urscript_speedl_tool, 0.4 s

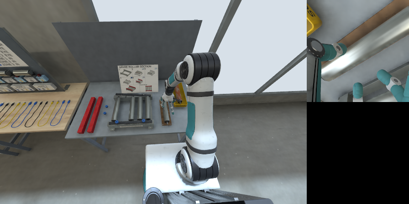R 126 768 554, 0 100 0, -100 0 -5, 66, tips 0 -41 147, 113 -37 129, 24 33 147, -24 33 147, -111 -36 131. Base. Camera 886, 0 80 60, 100 0 0

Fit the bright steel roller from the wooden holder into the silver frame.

speedl(in_tool([0.027, 0.025, 0.021, 0.00, 0.00, 0.00]), a=5)
rq_move(148)
set_thumb([0.000, 0.000, 0.000])
set_index([0.000, 0.000, 0.000])
set_middle([0.000, 0.000, 0.000])
set_ring([0.000, 0.000, 0.000])
set_little([0.000, 0.000, 0.000])
set_base([0.000, 0.000, 0.000])
